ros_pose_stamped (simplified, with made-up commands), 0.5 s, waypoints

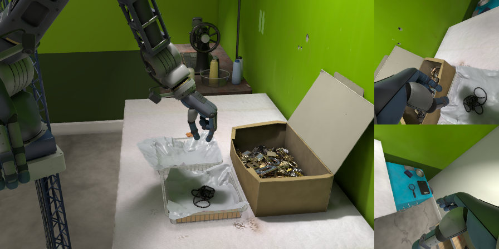R 639 67 382, 0 0 -100, 100 0 0, 81, tips 13 -10 103, 18 89 104, 3 90 105, -11 90 102. L 422 538 183, 0 0 -100, -79 -61 -1, 6, tips 12 -26 104, 13 -53 105, 6 -36 63, -8 -33 56. Camera 1139 8 645, -75 50 -43, 56 83 -1
right_pose: {position: {x: 0.6388, y: 0.0671, z: 0.3815}, orientation: {x: -0.707, y: -0.707, z: 0.001, w: 0.000}}
right_gripper: {position: 0.0806}
right_thumb: {thumb_x: 0.0125, thumb_y: -0.0103, thumb_z: 0.1033}
right_index: {index_x: 0.0178, index_y: 0.0890, index_z: 0.1043}
right_middle: {middle_x: 0.0033, middle_y: 0.0896, middle_z: 0.1053}
right_ring: {ring_x: -0.0106, ring_y: 0.0899, ring_z: 0.1022}
left_pose: {position: {x: 0.4222, y: 0.5377, z: 0.1826}, orientation: {x: -0.899, y: 0.439, z: -0.001, w: 0.003}}
left_gripper: {position: 0.0062}
left_thumb: {thumb_x: 0.0125, thumb_y: -0.0259, thumb_z: 0.1044}
left_index: {index_x: 0.0131, index_y: -0.0531, index_z: 0.1055}
left_middle: {middle_x: 0.0055, middle_y: -0.0363, middle_z: 0.0625}
left_ring: {ring_x: -0.0083, ring_y: -0.0334, ring_z: 0.0558}

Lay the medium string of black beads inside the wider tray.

finished: true
